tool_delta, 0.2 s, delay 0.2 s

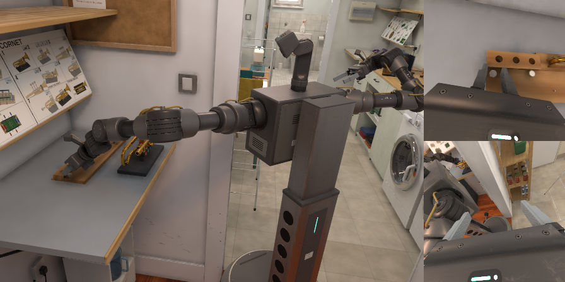R 667 398 1617, -86 49 -11, -3 18 98, 110. L -509 652 1068, -67 71 23, 32 0 95, 29. Base. Camera 699, 2 43 90, 100 -5 0

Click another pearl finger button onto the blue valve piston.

R500500500 L492499509 B500500500
